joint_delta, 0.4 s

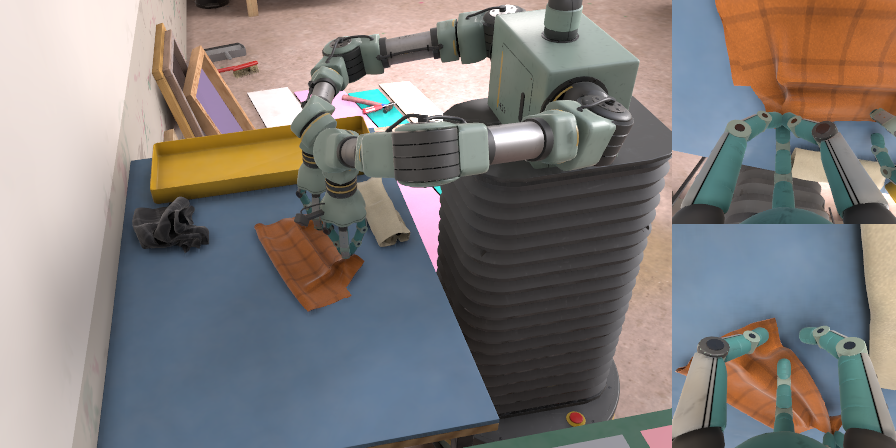R joints 79 21 -89 94 -135 107 86, 502 -64 18, 0 0 -100, -67 74 0, 42, tips 0 -29 147, 25 14 147, -25 14 147. L joints 107 23 -122 105 -101 74 14, 475 106 58, 0 0 -100, 76 -65 0, 0, tips 0 5 147, 7 -6 146, -8 -6 148. Torso joints 311. Base. Camera 619 1151 961, -10 -78 -62, -98 16 -5

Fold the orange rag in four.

R494498498496497494500499i500500500m500500500 L500500500499500500499510t500483490i482512487m522514484 B500500500
